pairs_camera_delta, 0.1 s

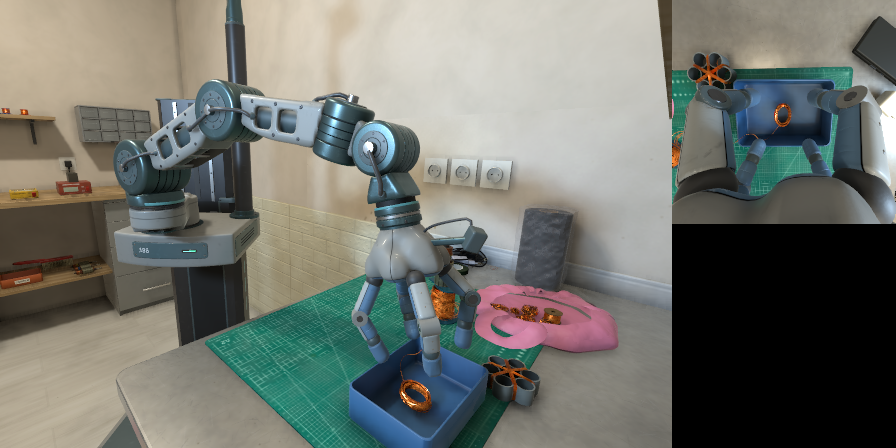R 113 159 435, 18 98 3, -98 18 3, 88, tips 0 -54 158, 53 0 158, 0 53 158, -53 0 157. Camera 356, 2 -97 -23

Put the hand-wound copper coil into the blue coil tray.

position x=-13 y=-41 z=+6 rotation rx=-1.1 ry=+0.2 rz=-1.0 grip=+1 thumb thumb_x=+0 thumb_y=+0 thumb_z=+0 index index_x=+0 index_y=+0 index_z=+0 middle middle_x=+0 middle_y=+0 middle_z=+0 ring ring_x=+0 ring_y=+0 ring_z=+0
